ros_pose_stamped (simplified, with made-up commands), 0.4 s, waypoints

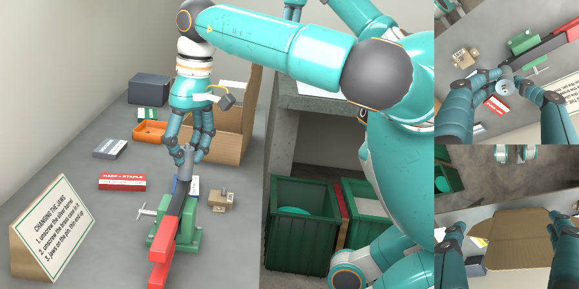R 364 -76 279, 0 0 -100, 0 100 0, 126, tips 0 -75 146, 12 74 147, -12 74 147. L 473 410 136, 0 0 -100, 42 91 0, 15, tips 0 17 144, 12 -15 146, -12 -17 146. Base. Camera 261 1222 480, 18 -92 -35, -97 -23 10
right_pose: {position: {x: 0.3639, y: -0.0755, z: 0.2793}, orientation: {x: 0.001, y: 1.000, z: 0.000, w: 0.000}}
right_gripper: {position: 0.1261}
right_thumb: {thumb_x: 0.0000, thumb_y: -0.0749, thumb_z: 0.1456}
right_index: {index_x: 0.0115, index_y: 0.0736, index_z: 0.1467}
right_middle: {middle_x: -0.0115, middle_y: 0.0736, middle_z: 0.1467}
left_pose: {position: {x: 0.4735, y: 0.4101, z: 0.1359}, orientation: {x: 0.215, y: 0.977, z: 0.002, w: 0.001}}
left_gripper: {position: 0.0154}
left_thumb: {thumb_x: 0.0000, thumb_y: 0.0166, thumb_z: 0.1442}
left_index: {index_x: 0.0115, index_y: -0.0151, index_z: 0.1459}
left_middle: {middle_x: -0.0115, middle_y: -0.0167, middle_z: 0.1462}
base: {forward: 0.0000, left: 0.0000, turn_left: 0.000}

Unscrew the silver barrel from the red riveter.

right_pose: {position: {x: 0.3643, y: -0.0758, z: 0.2793}, orientation: {x: 0.001, y: 1.000, z: 0.000, w: 0.000}}
left_pose: {position: {x: 0.4730, y: 0.4090, z: 0.1370}, orientation: {x: -0.225, y: 0.974, z: -0.001, w: 0.001}}
left_gripper: {position: 0.0004}
left_thumb: {thumb_x: 0.0000, thumb_y: -0.0116, thumb_z: 0.1285}
left_index: {index_x: 0.0115, index_y: 0.0084, index_z: 0.1350}
left_middle: {middle_x: -0.0115, middle_y: 0.0091, middle_z: 0.1341}
base: {forward: 0.0001, left: 0.0000, turn_left: 0.000}
